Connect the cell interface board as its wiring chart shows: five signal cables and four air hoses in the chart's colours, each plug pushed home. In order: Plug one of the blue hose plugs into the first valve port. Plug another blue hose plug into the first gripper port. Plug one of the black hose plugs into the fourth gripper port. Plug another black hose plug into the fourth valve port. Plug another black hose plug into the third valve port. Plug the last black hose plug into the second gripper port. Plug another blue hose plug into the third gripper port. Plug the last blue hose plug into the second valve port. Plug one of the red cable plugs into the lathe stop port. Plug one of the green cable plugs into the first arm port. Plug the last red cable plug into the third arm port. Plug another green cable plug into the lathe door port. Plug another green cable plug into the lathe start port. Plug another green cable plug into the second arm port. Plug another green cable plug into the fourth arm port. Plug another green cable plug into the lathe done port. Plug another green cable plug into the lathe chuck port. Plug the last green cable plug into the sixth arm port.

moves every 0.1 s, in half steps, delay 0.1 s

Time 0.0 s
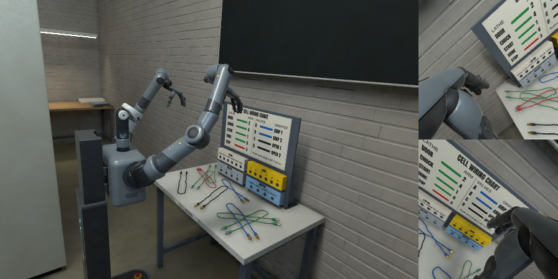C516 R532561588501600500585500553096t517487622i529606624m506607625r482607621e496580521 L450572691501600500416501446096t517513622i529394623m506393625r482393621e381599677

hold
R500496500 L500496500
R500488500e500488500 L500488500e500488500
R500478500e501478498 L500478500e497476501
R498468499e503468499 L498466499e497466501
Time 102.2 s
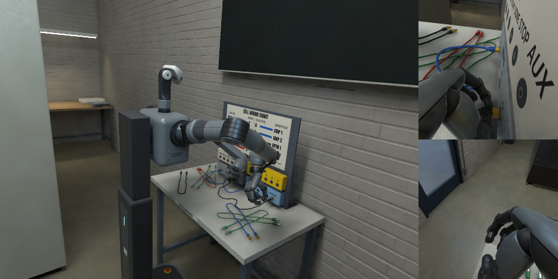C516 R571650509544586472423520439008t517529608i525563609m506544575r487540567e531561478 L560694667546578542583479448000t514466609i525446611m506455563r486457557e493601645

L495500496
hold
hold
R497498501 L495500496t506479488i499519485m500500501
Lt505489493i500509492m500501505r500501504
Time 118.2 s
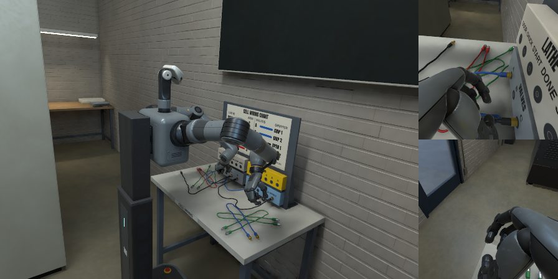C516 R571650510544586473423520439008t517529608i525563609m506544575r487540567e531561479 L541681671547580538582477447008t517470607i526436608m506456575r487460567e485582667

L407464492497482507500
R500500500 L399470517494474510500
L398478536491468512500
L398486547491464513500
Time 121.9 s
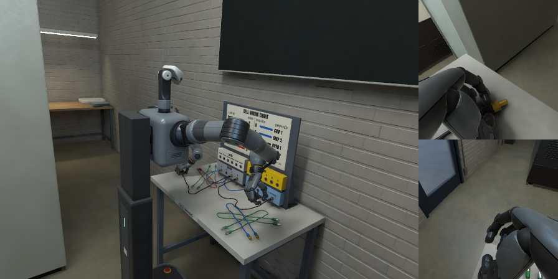C516 R571649510544586473423520439008t517529608i525563609m506544575r487540567e531561479 L463706706494595531596496529004t518469608i525441609m506456575r487460566e444590694

Lt501495497i500506496m500500499r500500499
Lt502487494i499512492m500500497r500500497
Lt503481491i499516489
Lt502484493i499514491m500500497r500500497
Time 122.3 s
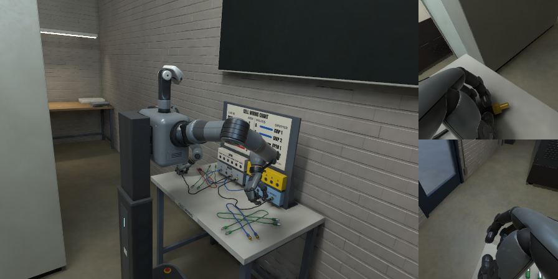C516 R571649510544586473423520439008t517529608i525563609m506544575r487540567e531561479 L463705706494595531596496529001t517467606i525444608m506456573r487460565e444590694

Lt504482492i499516490m500500497r500500497
Lt504482492m500500497r500500497
Lm500500497r500500497
Lm500500497r500500497
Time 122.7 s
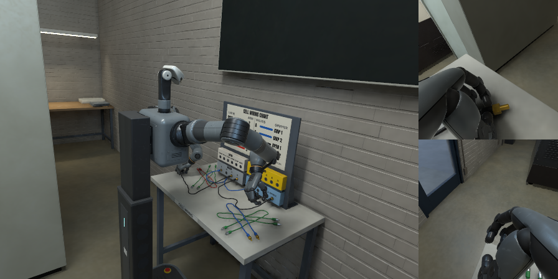C516 R571650510544586473423520439008t517529608i525563609m506544575r487540567e531561479 L463705706494595531596496529000t517466607i525444608m506456569r487460561e444590694

hold
Lm500500497r500499498
hold
L500500500
L500482500t504483491m500499498r500499499
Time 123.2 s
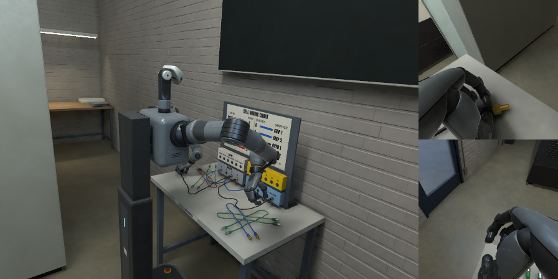C516 R571650510544586473423520439008t517529608i525563609m506544575r487540567e531561479 L463705706494595531596496529000t517466607i525444608m506456565r487459558e444590694

L500460500
L500438500e484450507
L500424500
L503416499
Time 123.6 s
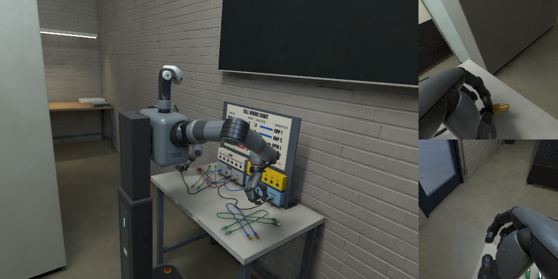C516 R571649510544586472423520439008t517529608i525563609m506544575r487540567e531561479 L463697706495595531596496528000t516466607i525444608m506455563r487458557e441583695

L503416499
L509414493502502501500
L516412487502504501500
L526410476504506501500
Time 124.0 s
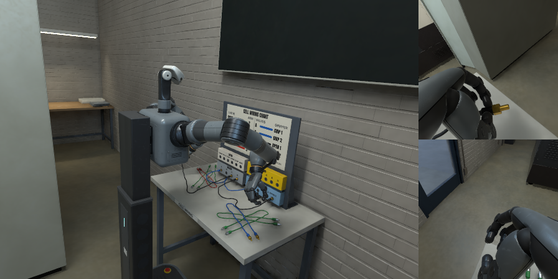C516 R571649510544586473423520439008t517529608i525563609m506544575r487540567e531561479 L464679705495595531596496528000t516466607i525444609m506455563r487458557e434571695

L536410467504508501500
L549412457506512500500e515458489
L555416451508512501500e528460487
L560422444508514501500e540466485
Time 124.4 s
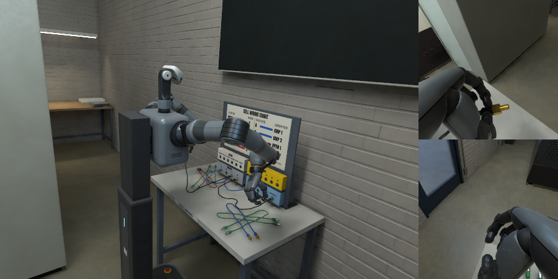C516 R571649510544586472423520439008t517529608i525563609m506544575r487540567e531561479 L472659698498594535598494521000t516466607i525444609m506455563r487458557e433561694

L564430439508516501500e550468483
L571446433508518501500
L577466427509518499500
L581494424510520497500
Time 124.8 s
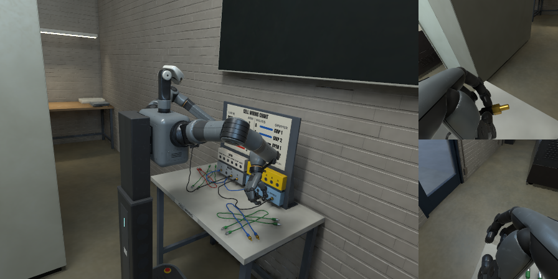C516 R571649510544586473423520439008t517529608i525563609m506544575r487540567e531561479 L486644685502591541599494509000t516466607i525444609m506455563r487458557e444554690

L580518426510520497500
L575540428510520497500
L572550431510518497500
L559548441508516497500
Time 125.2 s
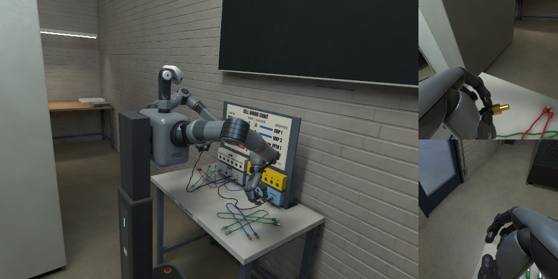C516 R571650510544586473423520439008t517529608i525563609m506544575r487540567e531561479 L503646669510588547600493494000t516466607i525444609m506455563r487458557e465558682

L545538455505512498500t505482490r500499500
L522522476501508498500
L505506493
Lt505484491i499515490
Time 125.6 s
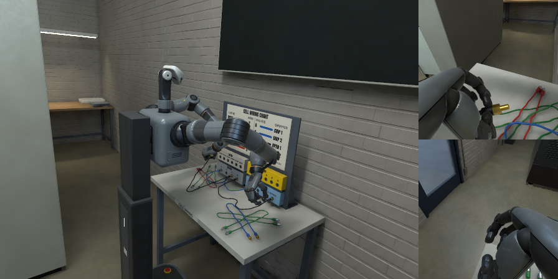C516 R572650509544586473423520439008t517529608i525563609m506544575r487540567e531561479 L514654659514586549599492485000t516466607i525444609m506455563r486457557e478565673

Lt504489494i499512493m500500499r500500499
L500500500t504493497i499508496
hold
L503500499t503493496
